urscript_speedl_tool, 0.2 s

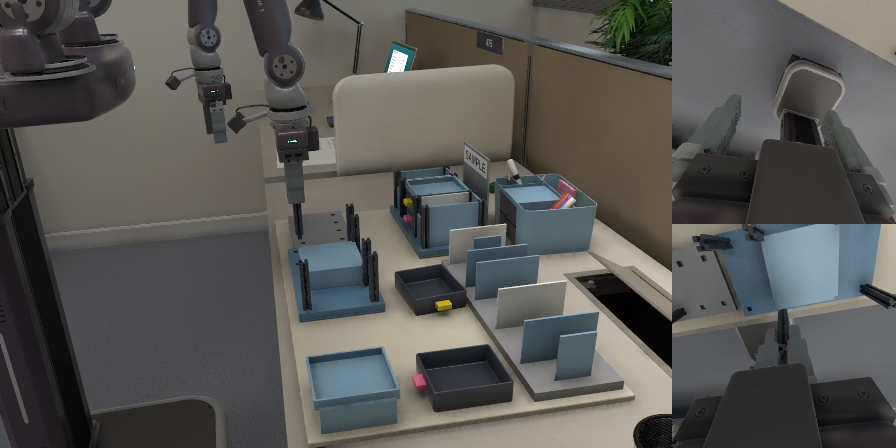R -90 365 1017, 0 100 1, 14 1 -99, 13. L -308 358 1462, 0 100 0, 36 0 -93, 94. Base. Camera 534, -2 39 92, 100 5 0

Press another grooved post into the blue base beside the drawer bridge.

speedl(in_tool([-0.019, 0.216, -0.014, 0.00, 0.00, 0.00]), a=5) # right
rq_move(255) # right
speedl(in_tool([0.000, 0.002, -0.001, 0.00, 0.00, 0.00]), a=5) # left
rq_move(0) # left
set_base([0.000, 0.000, 0.00])
